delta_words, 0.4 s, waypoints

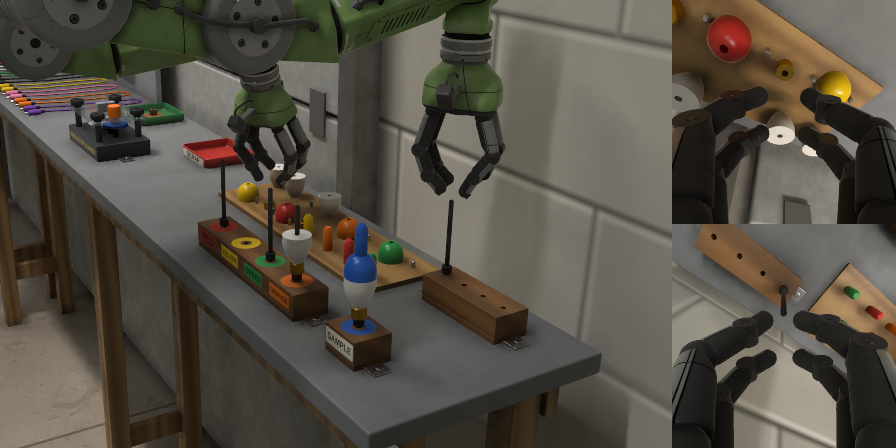R 157 352 1064, 0 100 0, -94 0 35, 15, tips 19 -16 147, 18 15 147, -18 15 146, -18 -15 146. L -87 439 1364, 12 97 23, -88 0 47, 25, tips 18 20 147, 18 -21 147, -18 -21 147, -18 20 146. Base. Camera 500, 1 36 93, 100 -2 0

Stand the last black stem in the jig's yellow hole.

R down 10i500501500m500500500r500500500 L down 1 close 1i500500500m500500500r500499500 B500500500
